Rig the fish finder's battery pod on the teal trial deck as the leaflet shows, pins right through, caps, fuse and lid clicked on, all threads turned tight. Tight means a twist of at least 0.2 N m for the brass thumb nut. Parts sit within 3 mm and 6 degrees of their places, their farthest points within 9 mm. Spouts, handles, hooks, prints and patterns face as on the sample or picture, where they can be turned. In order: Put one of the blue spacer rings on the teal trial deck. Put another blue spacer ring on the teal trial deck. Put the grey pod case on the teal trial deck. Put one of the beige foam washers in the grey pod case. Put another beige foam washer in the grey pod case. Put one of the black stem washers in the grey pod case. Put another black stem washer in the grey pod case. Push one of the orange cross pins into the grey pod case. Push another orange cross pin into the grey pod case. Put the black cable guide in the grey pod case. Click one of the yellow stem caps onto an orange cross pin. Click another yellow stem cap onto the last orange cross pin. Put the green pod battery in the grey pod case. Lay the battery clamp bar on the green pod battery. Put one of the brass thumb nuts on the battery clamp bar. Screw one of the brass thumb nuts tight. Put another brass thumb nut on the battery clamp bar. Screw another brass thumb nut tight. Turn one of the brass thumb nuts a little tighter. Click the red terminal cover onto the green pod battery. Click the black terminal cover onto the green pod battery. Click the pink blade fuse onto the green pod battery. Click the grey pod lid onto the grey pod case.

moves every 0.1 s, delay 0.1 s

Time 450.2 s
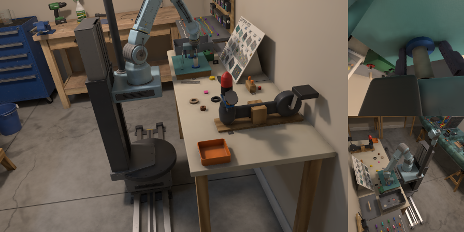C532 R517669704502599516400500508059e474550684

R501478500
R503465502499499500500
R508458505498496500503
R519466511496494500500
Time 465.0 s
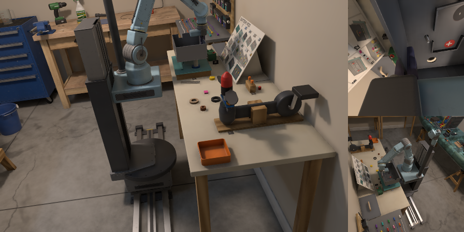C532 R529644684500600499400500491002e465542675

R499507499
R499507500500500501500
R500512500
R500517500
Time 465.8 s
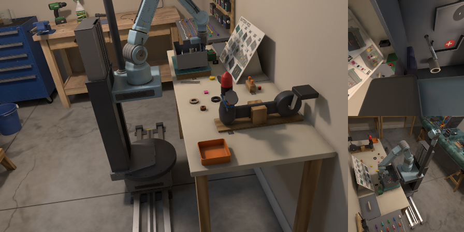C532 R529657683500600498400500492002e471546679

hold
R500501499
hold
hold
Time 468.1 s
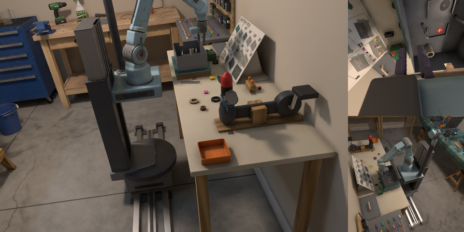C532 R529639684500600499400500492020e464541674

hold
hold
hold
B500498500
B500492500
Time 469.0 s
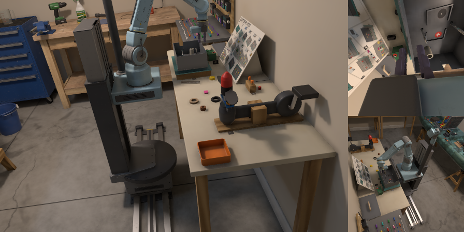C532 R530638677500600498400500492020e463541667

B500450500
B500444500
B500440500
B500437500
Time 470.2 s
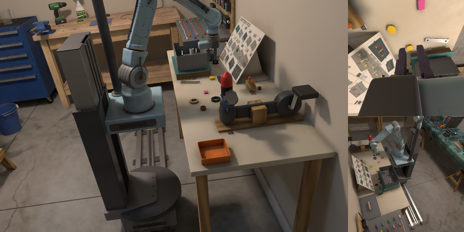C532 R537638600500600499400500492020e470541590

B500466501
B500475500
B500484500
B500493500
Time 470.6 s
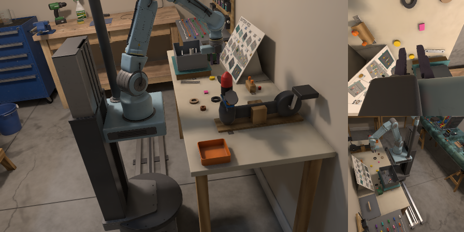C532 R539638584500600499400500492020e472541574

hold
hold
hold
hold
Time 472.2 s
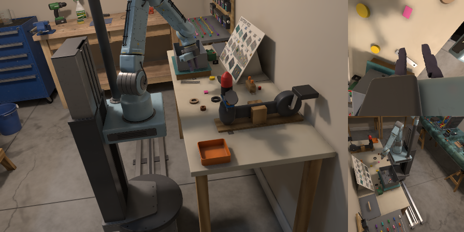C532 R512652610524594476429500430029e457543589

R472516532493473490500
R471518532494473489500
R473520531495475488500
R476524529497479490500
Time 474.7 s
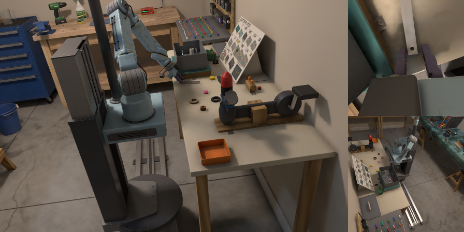C532 R494678634559580490482501402029e421568623

hold
hold
R500500500500500500471
hold
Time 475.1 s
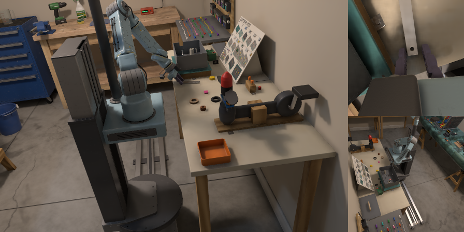C532 R493679634559580490482501402029e421570625

hold
hold
hold
hold
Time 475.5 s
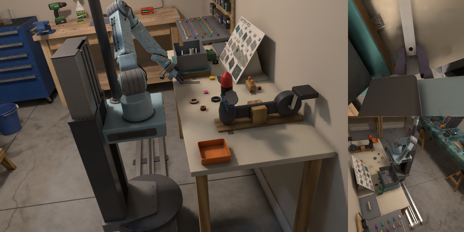C532 R493679634559580490482501402019e421570625

hold
hold
hold
Re505497499
hold
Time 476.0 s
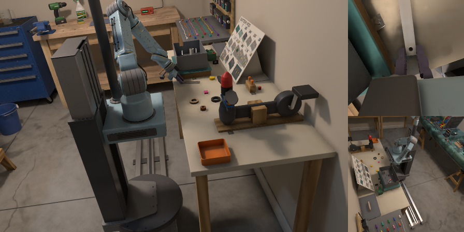C532 R493679634559580490482501402018e421570625

Re510495498
Re512494497
R497498501
R489494502e502490491
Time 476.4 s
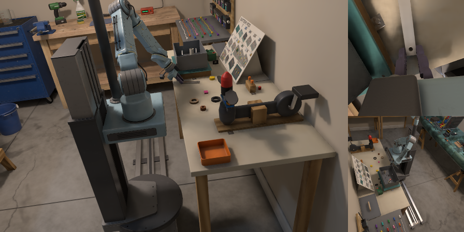C532 R493679634559580490482501402018e425567623

R479492502500499500500
R467495503
R456498504500499500500
R452499504500498500500e481493488
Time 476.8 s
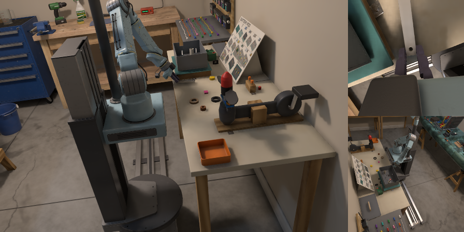C532 R484677635559581491483501401018e422563619

R451499507500498500500e492492489
R452499515500497500500e498494493
R459499525500496500500e500499499
R469500536500494500500e500505506
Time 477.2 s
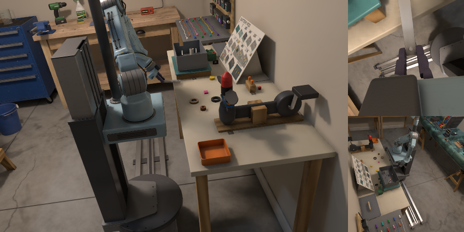C532 R463676639559580493487501401018e416560615

R479500545499492500500e499511511
R488501550500491500500e497514513
R497501551500488500500e499515514
R506502548500484500500
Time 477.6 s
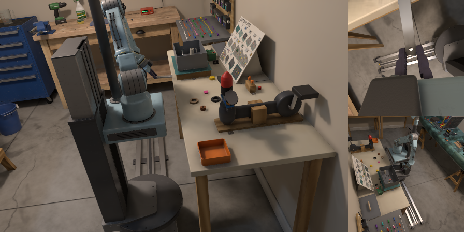C532 R453676658560580499498500400018e416564619

R511502540500482500500
R512502527500484500500
R510502515501489500500
R505501506501494500500
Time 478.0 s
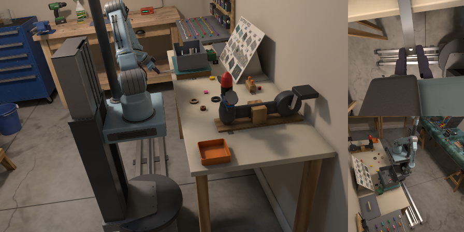C532 R457678676558580514524500403018e419569624

hold
hold
R501500500
hold
hold
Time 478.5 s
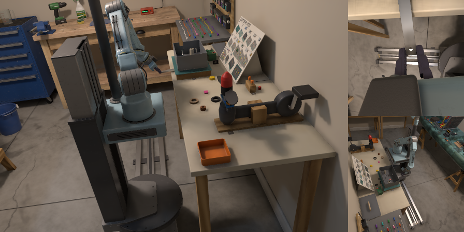C532 R458678677557580516527500404018e419569623

R506500499500496500500
R514501497500490499500
R521502495500485500500
R524502495500482500500
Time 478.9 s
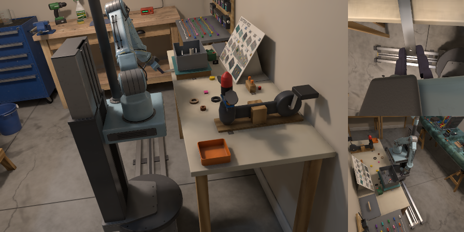C532 R462678676556580522537500407018e419568623

R520501496499484500500e491502499
R512501496499489500500e499501500
R510501498500492500500
R504500504500494500500
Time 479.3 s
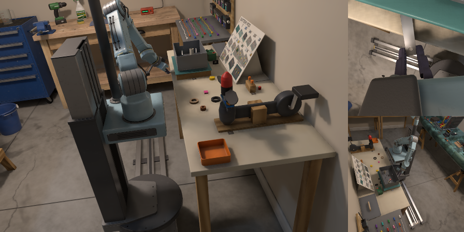C532 R470679674549581532555499417018e417568623

R495500511e500502502
R489500515e491506503
R487500517e491507503
R486499519e499504503
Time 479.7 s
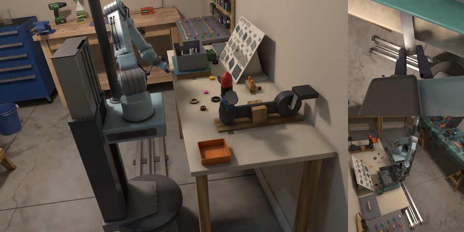C532 R468679679548581534558499419018e418569624

R486499518e507502503
R487500517e510502504
R488500517500499500500
R489500515
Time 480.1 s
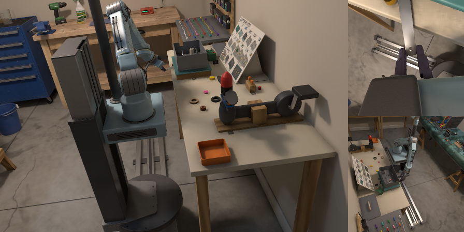C532 R462679687548581534558499419018e419570625

R492500511
R499500506500504500500
R507500503500510500500
R512500506501516500500
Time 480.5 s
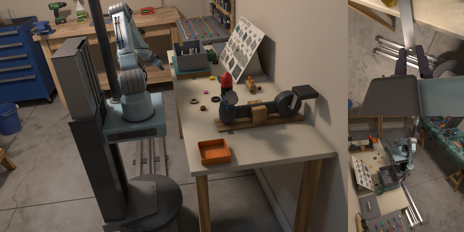C532 R460679691549581532555499417018e422572627

R513500512501522499500
R512500515500526500500
R512500515500526500500
R511500513500523500500
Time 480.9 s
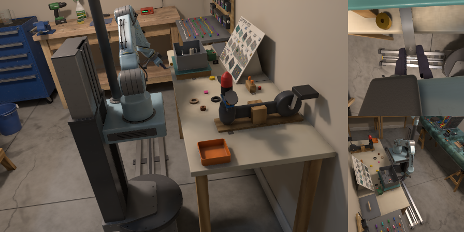C532 R465679696558580514523500403018e427578632

R508501512500520500500
R505500508500513500500
R502500503500505500500
R501499500
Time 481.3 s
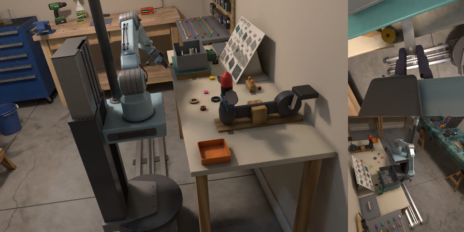C532 R469679700559580499499500400018e430587637

hold
hold
R505500500500500499500
R512500500500500498500
R517500500500500498500
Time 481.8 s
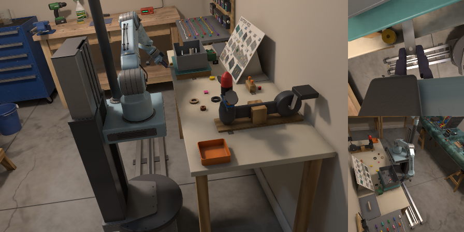C532 R469679700560580499499500400018e430587637

R518500499500500497500
R515500499
R512501499
R508500499500503499500
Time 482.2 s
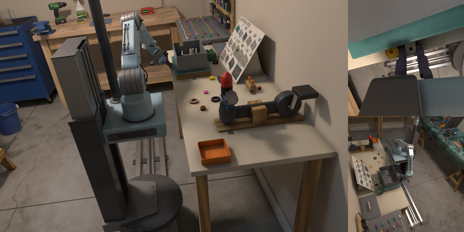C532 R477679700563578499499500400018e433588638

R505500498500507499500
R503500498501511500500
R504500497501514500500
R503500492500515500500
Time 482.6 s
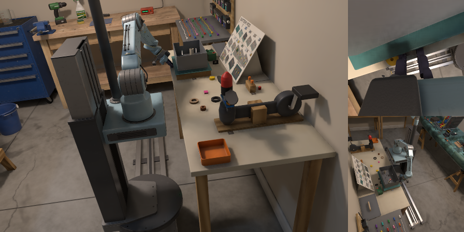C532 R479679699563578493489500401018e434590639

R501500486500516500500
R500499483500516500500
R498500483500516500500
R498500486500516500500
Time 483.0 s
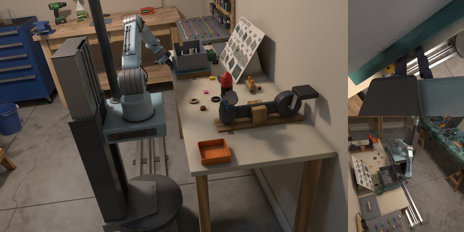C532 R480679693559578477463501407018e434592640

R498500487500516500500
R499500488499516500500
R499500489500516501500
R499500490500516501500
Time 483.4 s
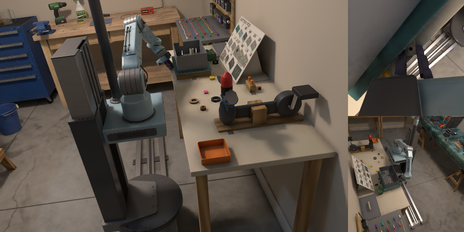C532 R479679688553578465444501417018e435593640

R499500490500515500500
R498500492501515501500
R498499492502516502500
R498499492502515501500
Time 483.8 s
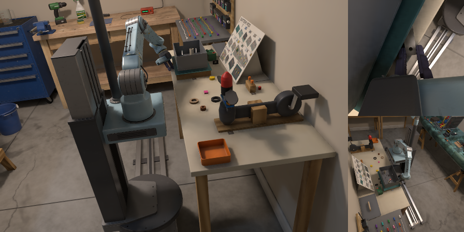C532 R478679684542579455426501433018e438594641

R498500494501513501500
R498500495501511501500
R500500497501508500500
R499499497500506500500
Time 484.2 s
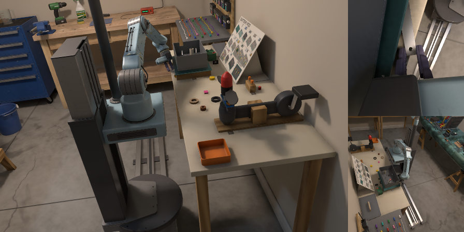C532 R478679681531580449414501450018e440595641

R499500498500505500500
R500500499500504500500
hold
hold
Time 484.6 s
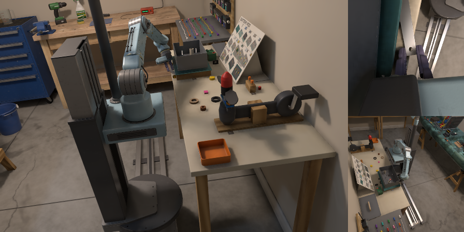C532 R477679680527580447410501457018e441595641

R500500497500495501500
R500500494500492501500
R500500493500494500500
R500500494500499500500
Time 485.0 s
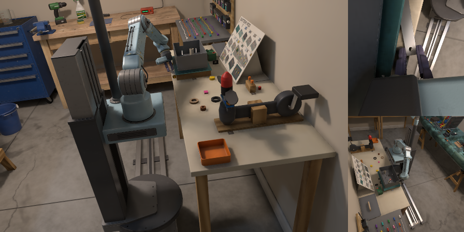C532 R477679678529581449413501452018e441593640

R500500497500503500500
R500500499499505500500
R500500500499504500500
R500499500500501500500
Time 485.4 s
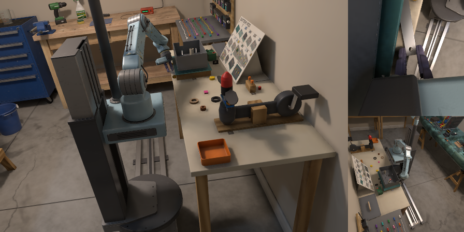C532 R477679677528581448411500454018e441592640

R498497500501493501500e500491496
R496495501502484502500
R494493499503478502500
R492493497503475502500
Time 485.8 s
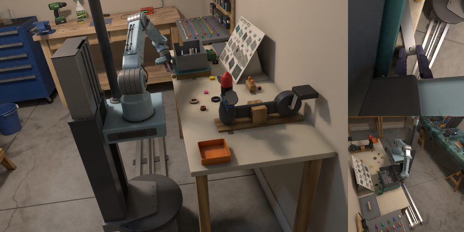C532 R477678677532582452417500445018e440588638

R493492494502474503500
R495492492502473503500
R496494490502472503500
R498495488502472503500
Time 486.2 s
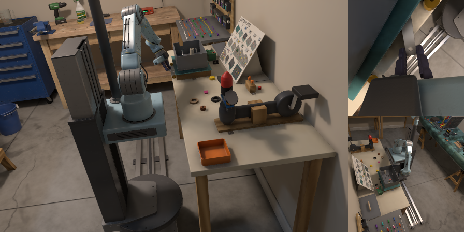C532 R474675675544585471445499416018e436576631

R502496486501474502500
R505497484500476501500
R508499483500478501500
R510500484500481501500
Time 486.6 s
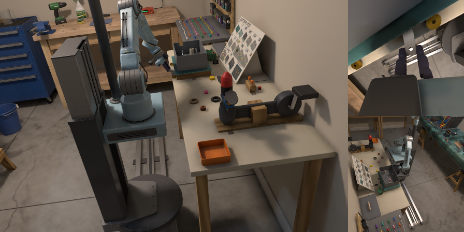C532 R474673669549587491483500401018e435565623

R511500487500484500500
R510500491500488500500
R506500495500494500500
hold
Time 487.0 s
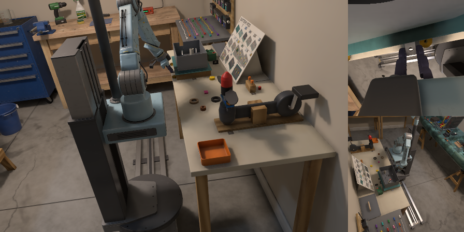C532 R478673663548588504508500400018e436561618

R500500500
hold
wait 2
R502502501
R503504502500501501500
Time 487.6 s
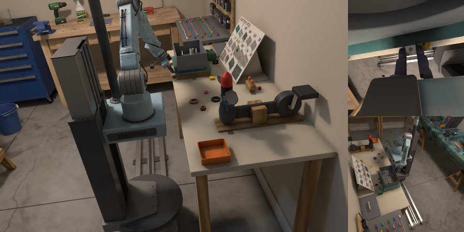C532 R479673662548587504509500400018e436560618

R498502504500504503500
R490499507500506503500
R486498510500508503500
R485498511500509503500
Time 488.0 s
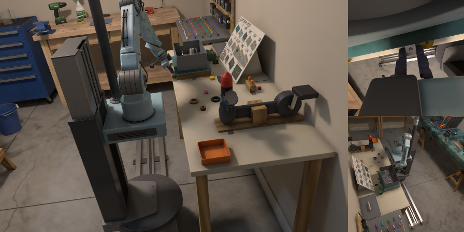C532 R478674664546589502504500400018e438561619

R486498511500509503500
R485498512501509503500
R486498513501509503500
R486497513500508503500
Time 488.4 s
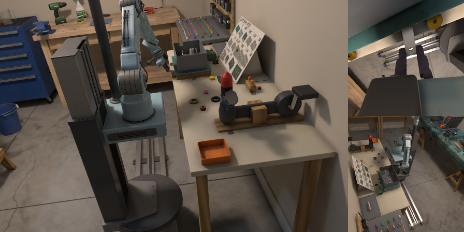C532 R471673669542591496490501401018e438563621

R486498513500508503500
R486499513500509502500
R486499512500508501500
R485499511501505500500e497507505
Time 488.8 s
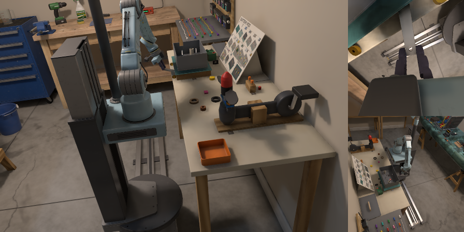C532 R465672675537592491477500403018e438566623

R486500509501503500500e497505504
R488500507
R489500505
R491499504
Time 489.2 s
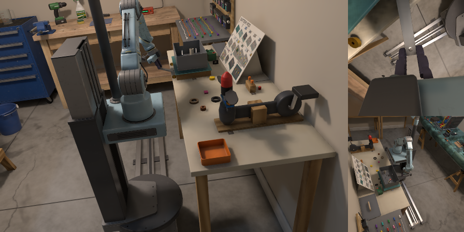C532 R459672679536593490471501404018e436568625

R493494502
R495488500
R494485499
R492487499
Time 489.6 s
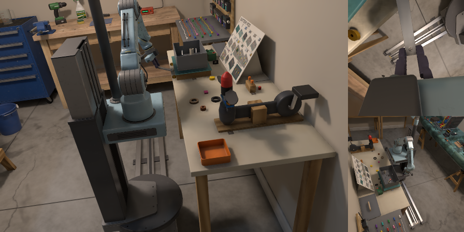C532 R456670681537593490471501404018e434568625

R494493499
R498498500
hold
hold
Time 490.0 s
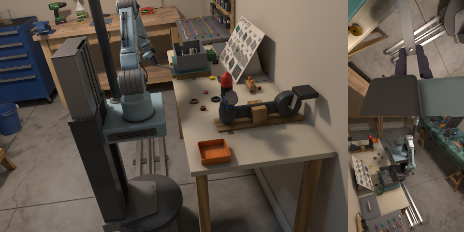C532 R454666680537593490471501404018e433566623

R503507494499497498500
R507514487498493496500
R515515482498490495500
R524511480499488495500
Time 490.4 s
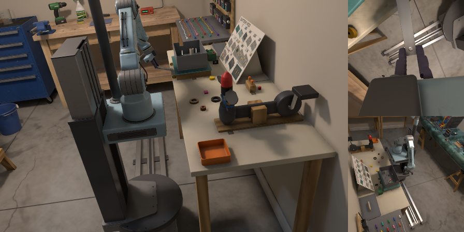C532 R456670677541591491478500402018e432566623

R528507479500487496500
R530504479500487497500
R530503482499489497500
R529502486499491498500
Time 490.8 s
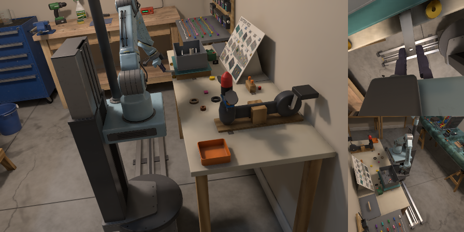C532 R468673667547589499498500400018e434563620

R525502489500493498500
R522502492500495499500
R516502496500497501500
R510503498500498502500
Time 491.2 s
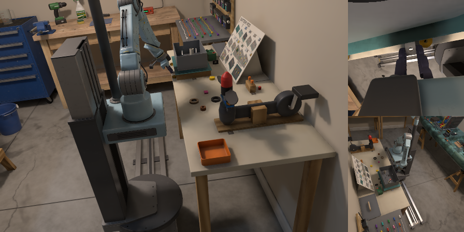C532 R479674663548588503507499400018e437561619

R503502499500499502500
hold
hold
R499500501500500502500
